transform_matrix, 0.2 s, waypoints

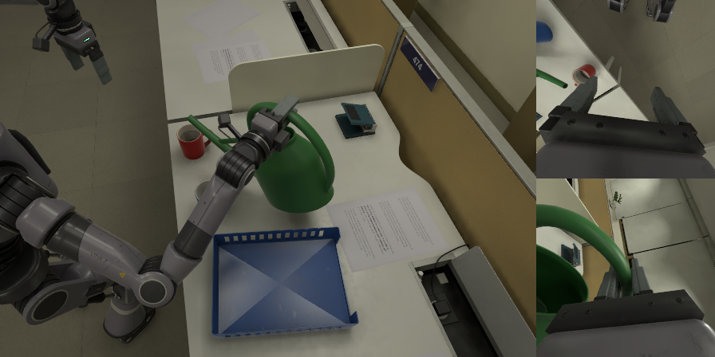R 530 -571 375, 100 -2 1, -1 -4 100, 23. L 401 -52 337, 0 0 -100, 0 100 0, 94. Camera 11 -828 925, 49 29 -82, 53 -85 1
right matrix: 0.022 -0.008 1.000 0.530 0.999 -0.045 -0.022 -0.571 0.045 0.999 0.007 0.375; gripper: 0.023
left matrix: -1.000 0.000 0.000 0.401 0.000 1.000 0.001 -0.052 0.000 0.001 -1.000 0.337; gripper: 0.094

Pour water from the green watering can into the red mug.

right matrix: 0.022 -0.007 1.000 0.530 0.999 -0.037 -0.022 -0.571 0.038 0.999 0.006 0.381; gripper: 0.000
left matrix: -1.000 0.000 0.001 0.400 0.000 1.000 0.000 -0.051 -0.001 0.000 -1.000 0.338
